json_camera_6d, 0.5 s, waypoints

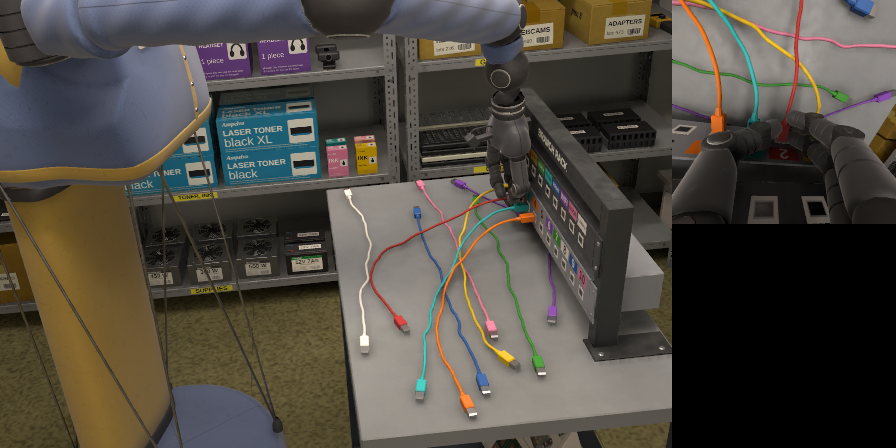R 339 -63 1537, 16 79 60, -22 -56 80, 5, tips 0 -14 175, 15 12 176, -15 15 178. Base. Camera 802, -7 -87 -49
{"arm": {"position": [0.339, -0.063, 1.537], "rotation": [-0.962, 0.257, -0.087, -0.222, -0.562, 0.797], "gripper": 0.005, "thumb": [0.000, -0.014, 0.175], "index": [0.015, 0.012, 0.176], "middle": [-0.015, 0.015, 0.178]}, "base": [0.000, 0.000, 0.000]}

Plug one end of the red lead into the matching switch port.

{"arm": {"position": [0.338, -0.064, 1.537], "rotation": [-0.962, 0.256, -0.090, -0.224, -0.561, 0.797], "gripper": 0.021, "thumb": [0.000, -0.023, 0.177], "index": [0.015, 0.022, 0.178], "middle": [-0.015, 0.022, 0.178]}, "base": [0.000, 0.000, 0.000]}
